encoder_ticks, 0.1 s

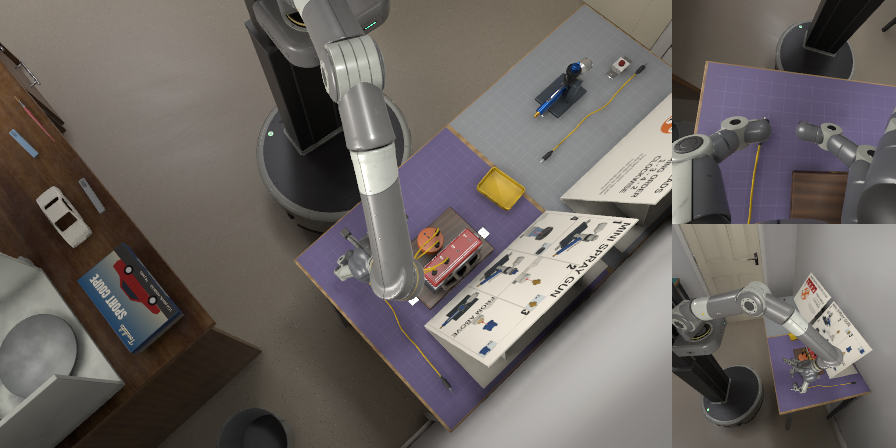R joints 16 62 -7 67 -36 100 -150, 556 -228 72, -56 0 -83, -16 98 11, 26, tips 0 -26 158, 30 123 158, 0 23 160, -30 125 157. Torso joints 841. Base. Camera 903 -377 1388, -30 10 -95, 56 82 -9
2225,2759,1973,2812,1636,3184,341,26,0,-26,158,30,123,158,0,23,160,-30,125,157,841,0,0,2048

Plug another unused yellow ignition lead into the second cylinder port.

2242,2829,1979,2716,1614,3224,318,26,0,-26,158,30,125,156,0,23,160,-30,124,158,842,0,0,2048
